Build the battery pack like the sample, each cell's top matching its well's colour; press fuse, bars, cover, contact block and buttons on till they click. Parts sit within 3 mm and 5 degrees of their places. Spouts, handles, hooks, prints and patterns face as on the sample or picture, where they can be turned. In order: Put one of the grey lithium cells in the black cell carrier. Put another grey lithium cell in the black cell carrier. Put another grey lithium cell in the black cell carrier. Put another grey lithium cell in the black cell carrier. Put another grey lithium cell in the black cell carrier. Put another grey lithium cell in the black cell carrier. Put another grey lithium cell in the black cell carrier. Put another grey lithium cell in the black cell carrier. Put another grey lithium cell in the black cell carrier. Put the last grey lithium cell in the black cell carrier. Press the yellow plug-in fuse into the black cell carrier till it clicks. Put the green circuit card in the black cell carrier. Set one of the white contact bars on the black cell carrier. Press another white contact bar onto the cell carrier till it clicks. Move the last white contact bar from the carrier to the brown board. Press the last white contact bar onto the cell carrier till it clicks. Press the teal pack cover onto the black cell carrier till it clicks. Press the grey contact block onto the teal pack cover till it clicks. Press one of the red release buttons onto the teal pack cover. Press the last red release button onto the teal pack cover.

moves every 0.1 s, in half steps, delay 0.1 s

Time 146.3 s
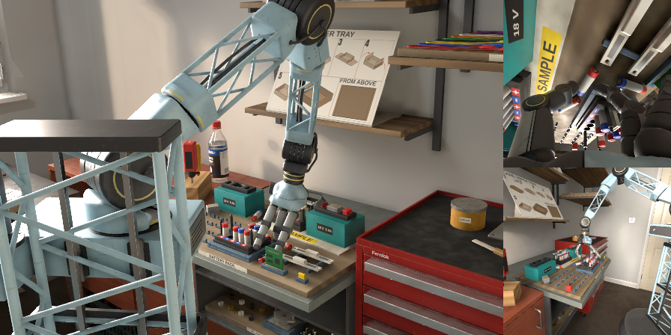C517 R518675645481598504459495409028t500473676i530625657m500525678r470625657e529511577

hold
hold
hold
R502500501
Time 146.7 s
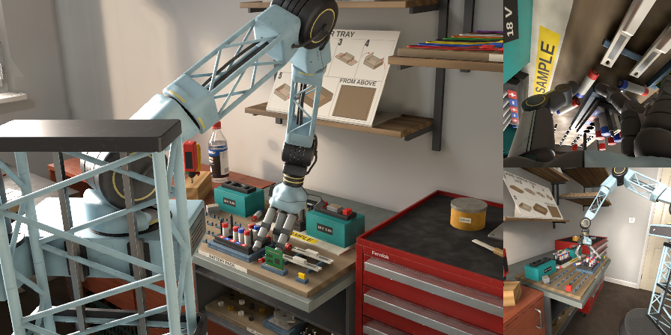C517 R518676645481598504459496409028t500473676i530625657m500525678r470625657e530513576

R505500504e509508493
R507500505e515512489
R509500504e515512489
R506500507e513510490
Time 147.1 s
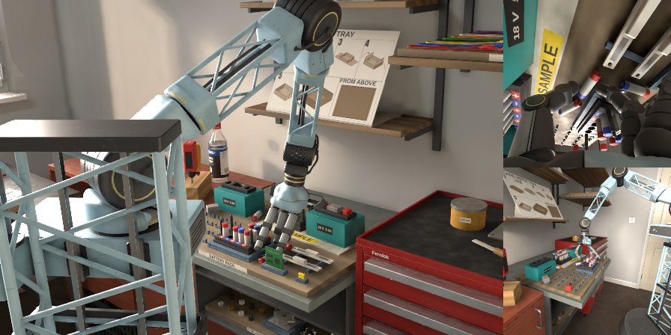C517 R519676646481598504459496409028t500473676i530625657m500525678r470625657e532514575

R506500507e513512490
R509500506e513512490
R509500506e513512490
R506500507e513512490
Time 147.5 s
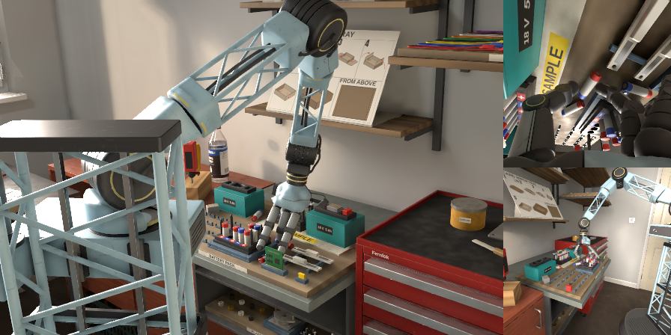C517 R521676647481598504459496409029t500473676i530625657m500525678r470625657e535517573

R506500507e513512490
Re513510488
R501500498
R496498498e508504490
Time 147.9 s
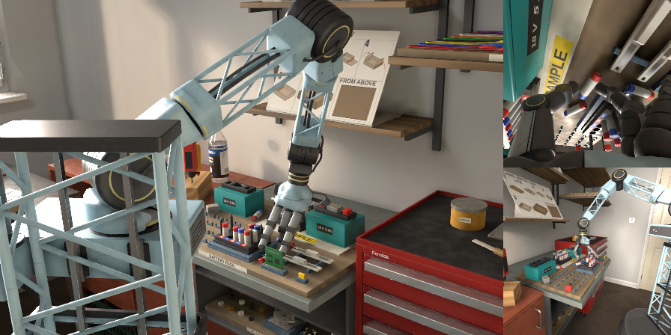C517 R522676648481598504459495409029t500473676i530625657m500525678r470625657e537519571

hold
hold
hold
hold
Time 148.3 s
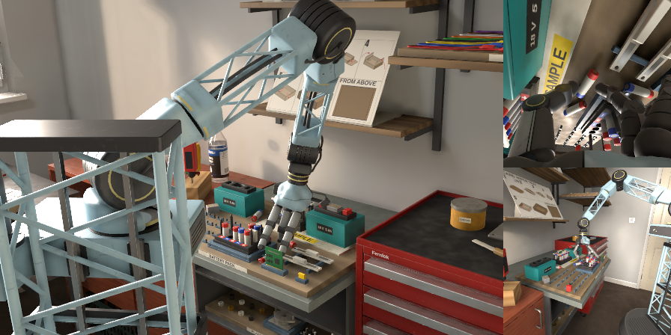C517 R522676648481598504459496409029t500473676i530625657m500525678r470625657e538520570

hold
R501468498500502500500
R503436497499508502500t500499500m500501500
R509418495495522502500t500495500m500505500
R510424496492538503500t500492500m500508500
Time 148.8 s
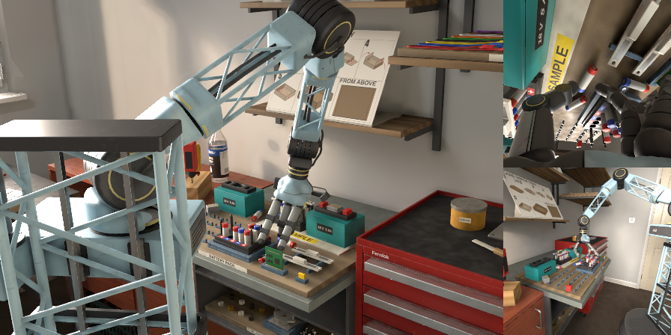C517 R522669648481598504456495410029t500473676i530625657m500525678r470625657e537515567

R510440502490550503500t500489500m500510500
R509456504488560502500t500488500m500511500
R507472509488564502500t500488500m500512500
R506484513488566502500t500488500m500512500
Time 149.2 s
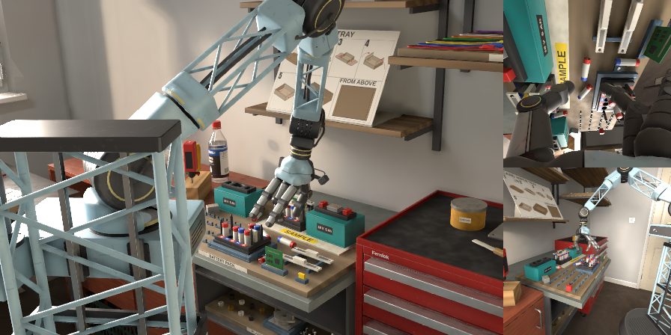C517 R524656648481598504428489432048t500463676i530625657m500535678r470625657e531504565

R506494513489566500500
R503498514492564499500
R498504514492564499500
R501510513490566498500
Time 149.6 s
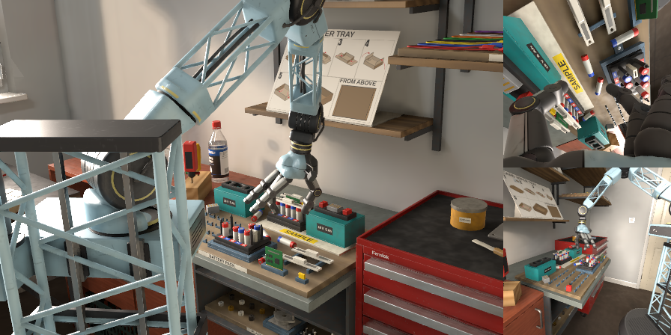C517 R525654651483598505404485475070t500452676i530625657m500546678r470625657e523499570

R500516511489566495500
R497524507491564496500
R492534499491564494500
R490542492490564492500
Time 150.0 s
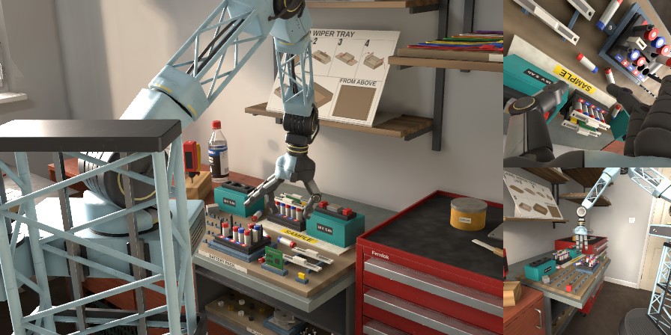C517 R525657653488599505404487525071t500452676i530625657m500547678r470625657e514498580

R486548488490560492500
R484548485490554492500
R489540485492542493500
R491530490494530493500
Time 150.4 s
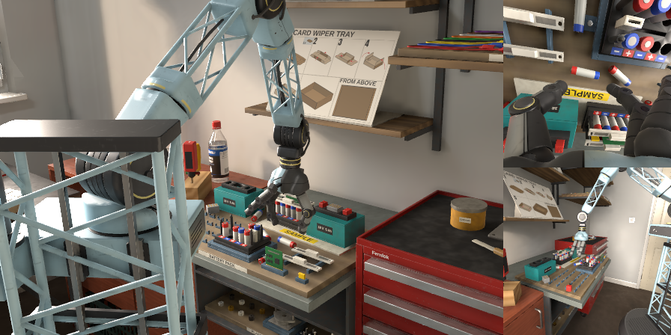C517 R523667651495600502424495565071t500452676i530625657m500547678r470625657e504500592

R494516493498516495500
hold
hold
hold
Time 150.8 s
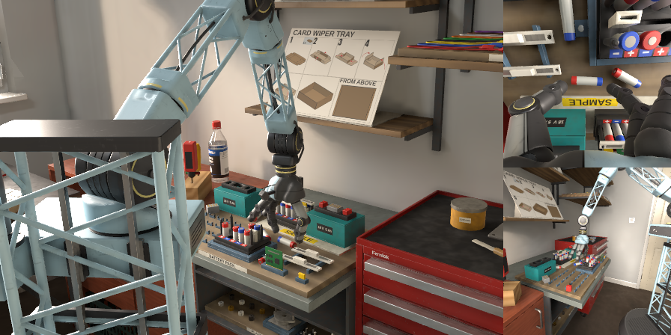C517 R522671649499600500435500576071t500452676i530625657m500547678r470625657e499501597

hold
R499510502499500502500
R502520501
R502526501
